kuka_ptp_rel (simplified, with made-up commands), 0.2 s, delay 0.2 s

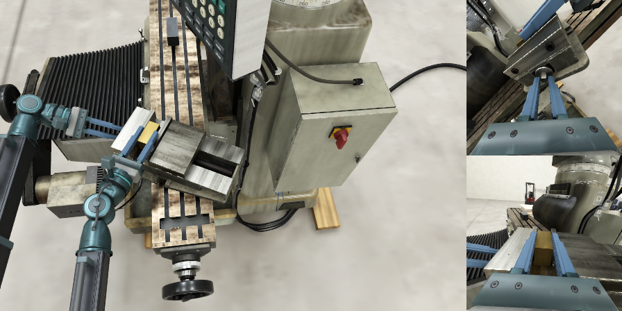R joints -42 182 212 -85 -24 -95, 870 436 103, 95 30 -4, 30 -95 0, 32. L joints 40 233 235 70 -96 53, 844 539 31, 52 -78 -34, -79 -29 -54, 17. Torso joints 726. Camera 584 -29 898, 41 27 -87, 61 -79 5

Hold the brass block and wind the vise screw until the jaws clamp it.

R: PTP_REL {A1 0.00, A2 -0.1, A3 -0.1, A4 -0.05, A5 0.01, A6 0.05}
R: GRIP(0.0)
L: PTP_REL {A1 0.01, A2 0.0, A3 0.0, A4 0.12, A5 -0.05, A6 -11.14}
L: GRIP(0.0)
